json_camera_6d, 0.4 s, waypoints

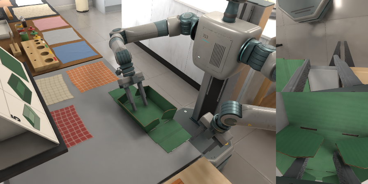R 10 71 1094, 32 93 16, 80 -36 49, 60. L 272 231 936, -19 61 77, 58 71 -41, 63. Base. Camera 1549, 4 -77 -64
{"right": {"position": [0.010, 0.071, 1.094], "rotation": [-0.515, 0.026, 0.857, 0.796, -0.358, 0.489], "gripper": 0.060}, "left": {"position": [0.272, 0.231, 0.936], "rotation": [0.794, -0.365, 0.486, 0.577, 0.706, -0.412], "gripper": 0.063}, "base": [0.000, 0.000, 0.000]}

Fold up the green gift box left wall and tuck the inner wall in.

{"right": {"position": [0.010, 0.079, 1.101], "rotation": [-0.517, 0.012, 0.856, 0.796, -0.361, 0.486], "gripper": 0.060}, "left": {"position": [0.269, 0.245, 0.949], "rotation": [0.794, -0.365, 0.486, 0.577, 0.706, -0.412], "gripper": 0.063}, "base": [0.000, 0.000, 0.000]}
